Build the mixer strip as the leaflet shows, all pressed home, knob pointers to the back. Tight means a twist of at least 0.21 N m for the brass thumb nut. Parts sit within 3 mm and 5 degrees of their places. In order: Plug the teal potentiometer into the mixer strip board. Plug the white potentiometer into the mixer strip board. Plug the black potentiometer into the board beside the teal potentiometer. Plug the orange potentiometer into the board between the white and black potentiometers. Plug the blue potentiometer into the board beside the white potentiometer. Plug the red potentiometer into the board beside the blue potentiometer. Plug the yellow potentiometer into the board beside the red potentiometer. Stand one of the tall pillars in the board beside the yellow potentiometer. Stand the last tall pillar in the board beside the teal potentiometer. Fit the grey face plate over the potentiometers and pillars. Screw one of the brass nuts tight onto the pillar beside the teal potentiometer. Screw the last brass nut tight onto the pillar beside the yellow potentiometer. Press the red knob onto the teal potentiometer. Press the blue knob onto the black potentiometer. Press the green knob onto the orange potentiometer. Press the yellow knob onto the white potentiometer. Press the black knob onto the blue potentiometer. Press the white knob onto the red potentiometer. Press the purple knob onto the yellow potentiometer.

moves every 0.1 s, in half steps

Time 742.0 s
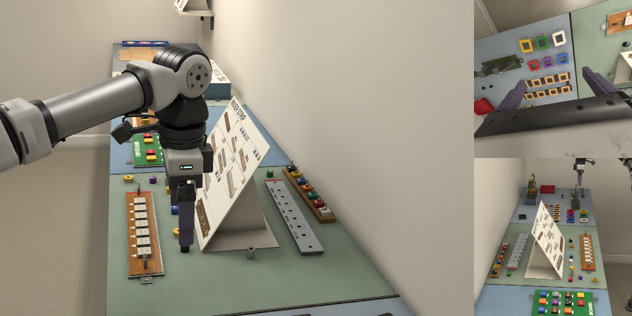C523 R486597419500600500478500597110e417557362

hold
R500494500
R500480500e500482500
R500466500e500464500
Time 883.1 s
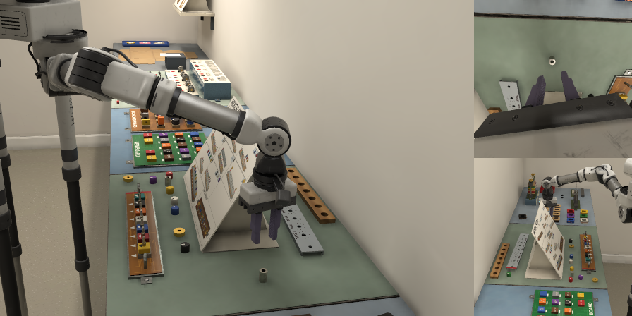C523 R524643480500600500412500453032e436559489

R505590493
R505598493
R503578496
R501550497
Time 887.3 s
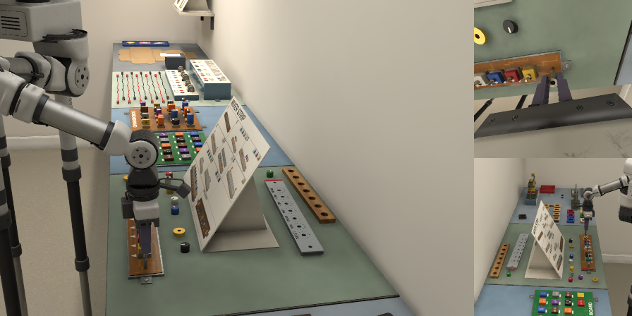C523 R459652481500600500531500405017e376557479

R500510500
R500512500
R500512500
R500500500
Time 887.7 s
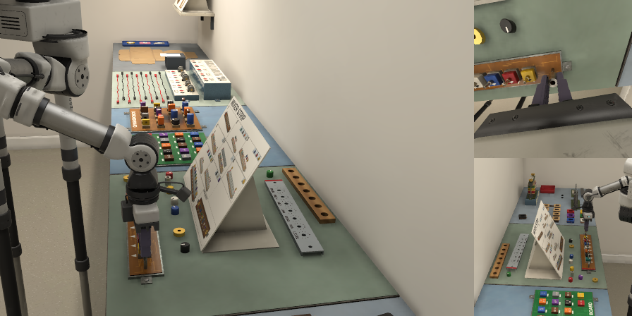C523 R459654481500600500531500405017e376558479

hold
hold
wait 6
R500502500
R500506500
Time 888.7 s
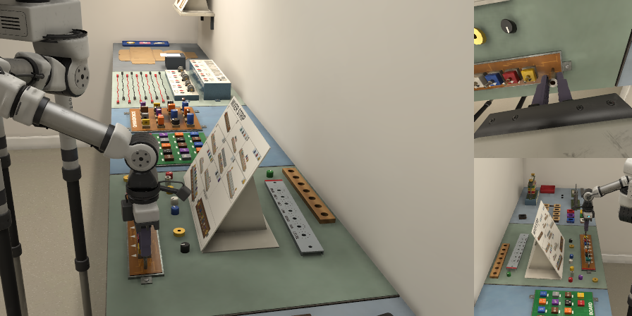C523 R459653481500600500531500405017e376558479

R500512500
R500514500
R500512500
R500510500
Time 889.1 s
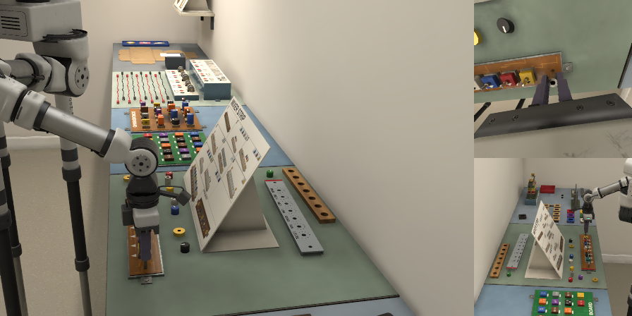C523 R459656481500600500531500405017e376560479

R500510500
R500512500
R500512500
R500500500
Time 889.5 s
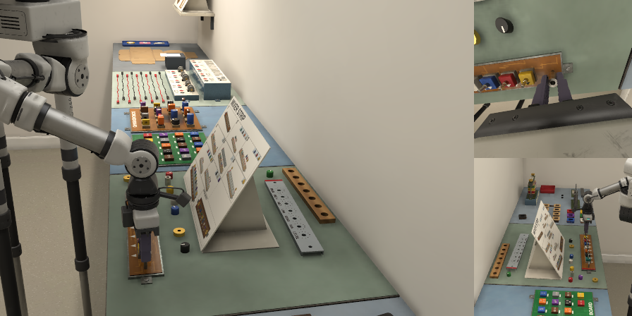C523 R459657481500600500531500405017e377560479

hold
hold
hold
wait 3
R500500500498500501500
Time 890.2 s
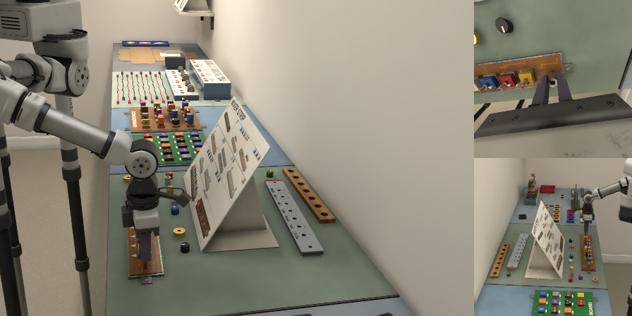C523 R459657481500600500531500405017e377560479

R501500502
R501504502
R500508500
R500514500
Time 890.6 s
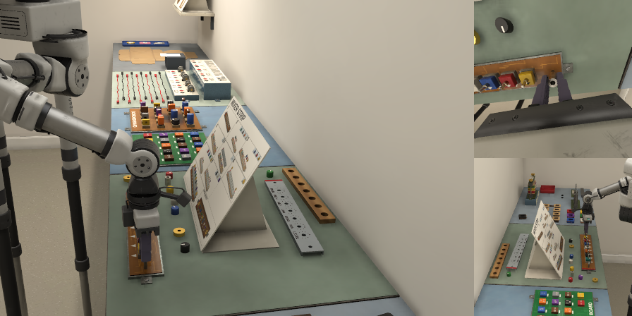C523 R459657481500600499531499405017e377560479

R500500500
hold
hold
hold
